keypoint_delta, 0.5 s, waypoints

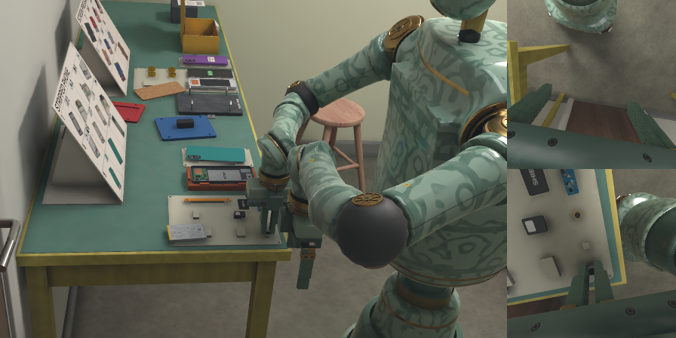R 108 835 1158, 0 100 0, 99 0 14, 9. L 150 740 926, 0 100 -1, 10 -1 -99, 110. Base. Camera 859, 5 51 86, 100 -9 0

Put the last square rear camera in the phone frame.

R484471523499499502490500501 L500500500 B500500500
